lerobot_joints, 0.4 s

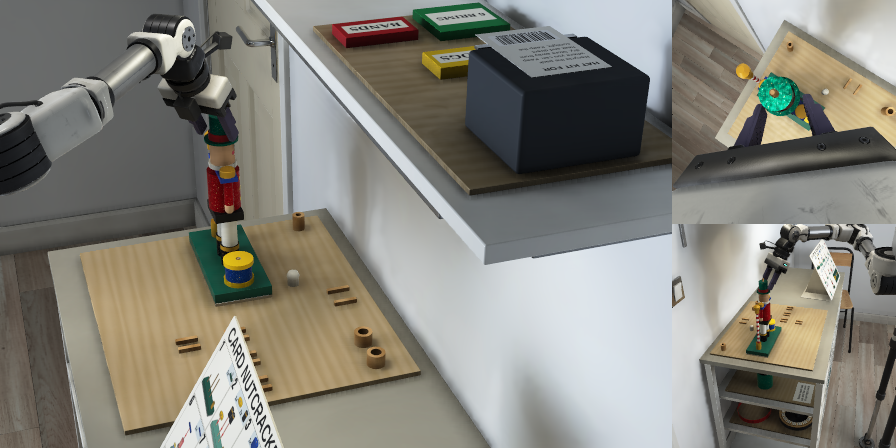R joints 74 102 -76 120 -75 66 5, 711 -4 292, 36 34 -87, 69 -72 0, 52. Torso joints 678. Base. Camera 351 -1685 1044, 28 83 -48, 95 -32 -1
{"j1.pos": 73.9, "j2.pos": 102.2, "j3.pos": -76.3, "j4.pos": 120.4, "j5.pos": -75.3, "j6.pos": 65.8, "j7.pos": 5.4, "grip.pos": 47, "t1.pos": 677.9, "forward.pos": 0.0, "left.pos": 0.0, "turn_left.pos": 0.0}

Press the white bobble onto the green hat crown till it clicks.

{"j1.pos": 76.7, "j2.pos": 99.0, "j3.pos": -80.0, "j4.pos": 115.1, "j5.pos": -75.6, "j6.pos": 68.2, "j7.pos": -4.4, "grip.pos": 33, "t1.pos": 677.8, "forward.pos": 0.1, "left.pos": 0.0, "turn_left.pos": 0.0}
